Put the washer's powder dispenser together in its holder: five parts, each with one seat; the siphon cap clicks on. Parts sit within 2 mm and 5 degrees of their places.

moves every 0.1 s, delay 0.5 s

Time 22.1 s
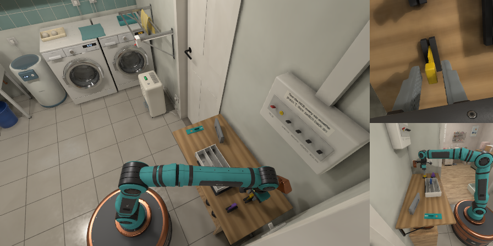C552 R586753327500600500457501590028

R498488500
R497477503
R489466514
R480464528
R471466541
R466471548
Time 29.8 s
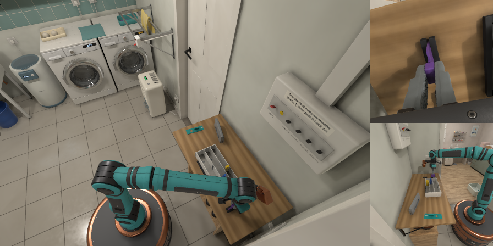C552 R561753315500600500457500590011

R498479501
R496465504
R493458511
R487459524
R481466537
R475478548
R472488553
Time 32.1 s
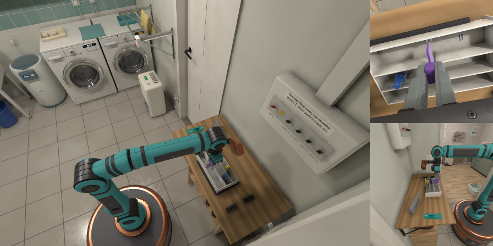C552 R536737367500600500457500590011

R498503501
R498506501500499500500
R498506500
R499507499
R499507499
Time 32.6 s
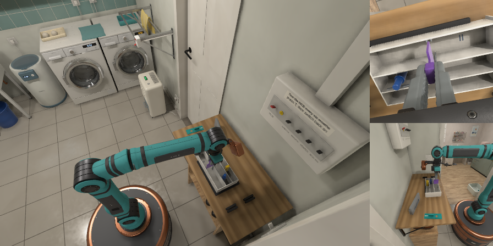C552 R536737366500600500457500590011

R499506500
hold
hold
hold
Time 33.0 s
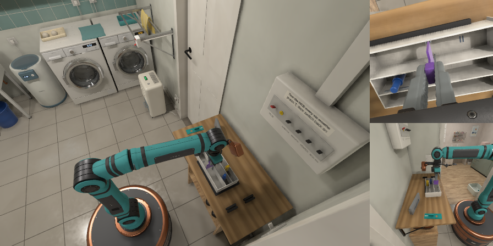C552 R535740367500600500456500590011

R499508500
R499518500
R499525500
R498523500
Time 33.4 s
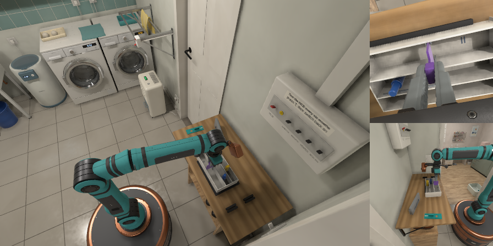C552 R536742367500600500456500590011

R498517500
R498510500
R499505500
R499501500500500500515
hold
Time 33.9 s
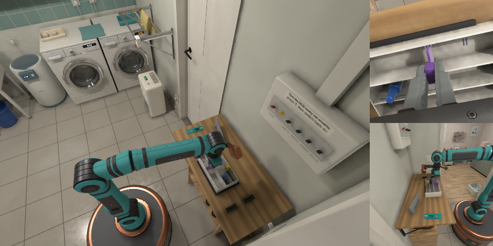C552 R536747367500600500456500590011

hold
hold
hold
hold
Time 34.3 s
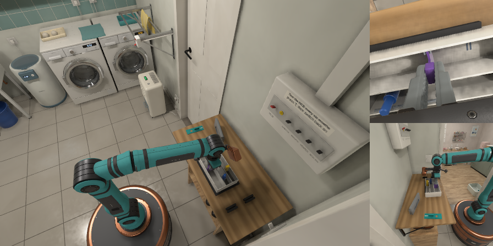C552 R535752367500600500456500590011

R499489499
R499479501500499500500
R503471512500493500500
R507471526500485500500
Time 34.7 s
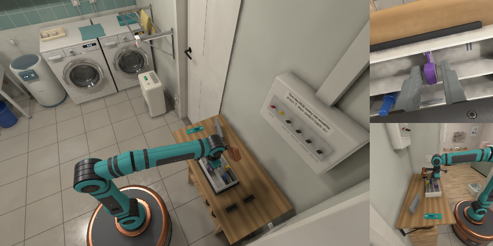C552 R536752367500600500456500590026

R513479543500475500500
R516489553500469500518
R518495560500465500500
R519498562500464500500
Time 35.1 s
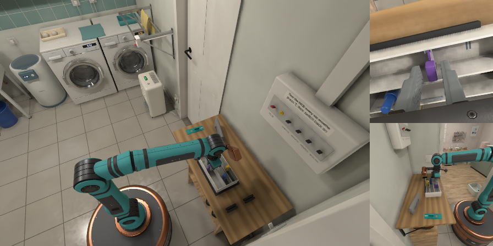C552 R536749367500600500456500590026

R518497562500463500500
R518498562501464500500
R518497562501464500500
R519498561501464500500
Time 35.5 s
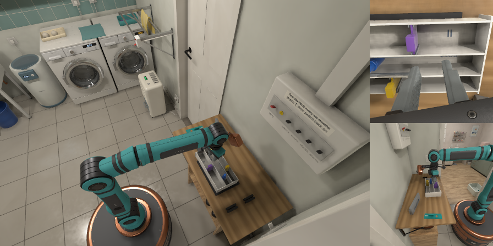C552 R539742379500600500436500576040

R518498559500465500500
R517498555500467500500
R513498545500473500500
R509498533501481500500
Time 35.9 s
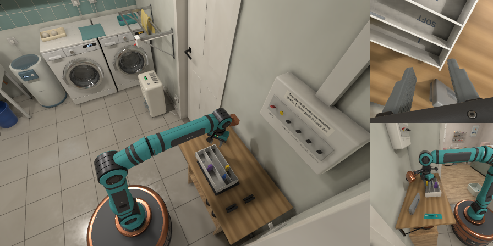C552 R546741400500600499409501542044

R504498517501490500500
R501498507
hold
hold
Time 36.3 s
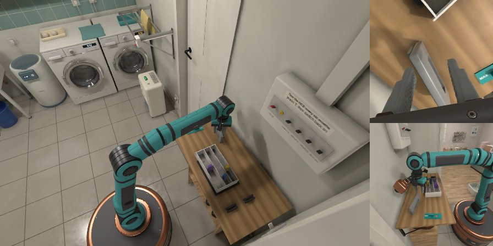C552 R553741421501600499400501501044

R499499500
hold
hold
R499506505
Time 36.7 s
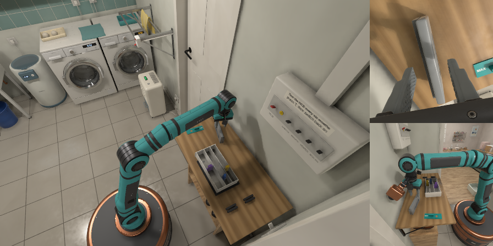C552 R555740430501600500401500483044

R498514510500501501488
R498523511
R498526508
R498523503
R499517501
R499509500
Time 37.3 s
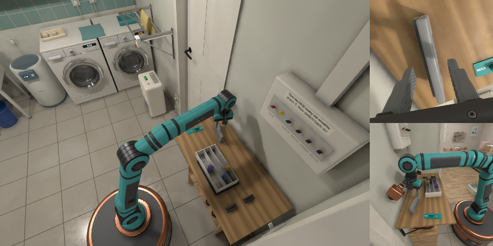C552 R555741430501600500401501483044

hold
hold
R499498500500500499468
hold
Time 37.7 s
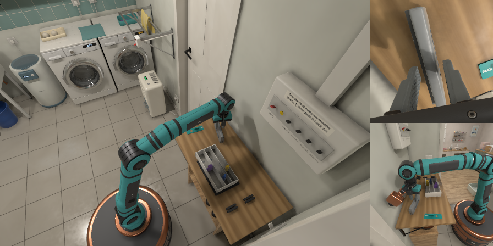C552 R555749433500600500401499484032

hold
hold
R499499499
hold
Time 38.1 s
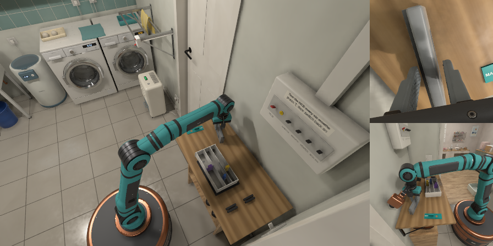C552 R555752433500600500401499484032

hold
hold
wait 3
R499488499
R498476498500502500500
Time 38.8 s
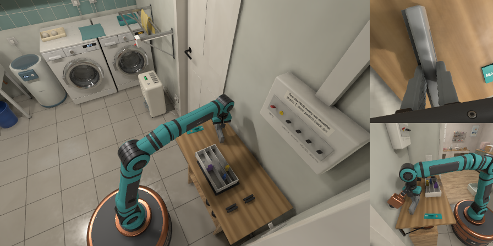C552 R555752433500600500401500484015

R493461493500509501500
R486455487500518501500
R479461479499529501500
R473471474499536501500
R470483472498541502500
R470489471498542502500
R470492471497542502500
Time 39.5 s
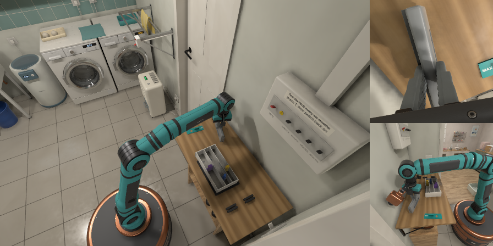C552 R554744432500600500401500490015

R470492470497542501500
R470492471497542501500
R471493471497541501500
R476499477497533501500
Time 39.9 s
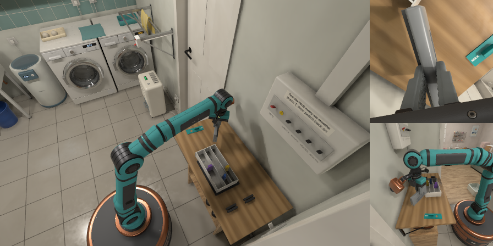C552 R547735425498600499404498526015

R482506483497523500500
R490509492498512500500
R495507496
hold
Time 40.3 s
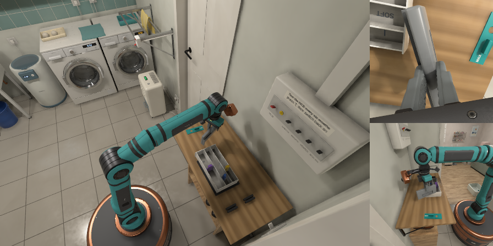C552 R537733414495600498429498570015

hold
R499499500
hold
hold
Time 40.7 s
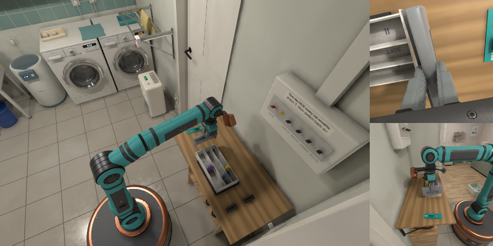C552 R530734408494600497456500590015

R503500491
R506502484
R508505481
R506506485
R504506490
R501505493
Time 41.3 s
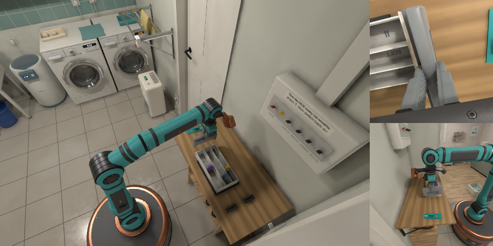C552 R530735408494600497457500590015

R499502495
R496500497
R494499497
R493500497
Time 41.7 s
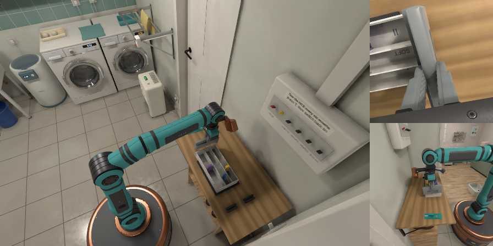C552 R533737402493600497457500590015

R494502497
R496505498500500499500
R497506499501500497500
R497506499502500495500
